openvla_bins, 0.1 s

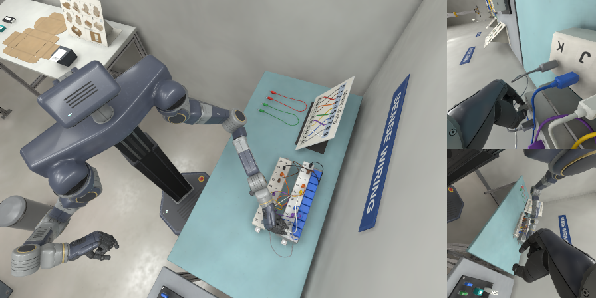R -393 359 856, 56 63 54, 58 -76 29, 14, tips 15 26 124, 15 68 125, 6 43 74, -10 40 66, -22 39 59. L 262 342 1039, 85 51 17, 44 -84 32, 0, tips 13 -40 123, 15 -61 126, 7 -45 63, -10 -43 56, -22 -42 51. Base. Camera 1222, -12 -43 -89

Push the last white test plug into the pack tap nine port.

128 128 128 128 128 128 38 128 128 128 128 128 128 128 128 128 128 128 128 128 128 128 128 128 128 128 128 128 0 128 129 129 128 128 128 128 128 128 128 128 128 128 128 128 128 128 128
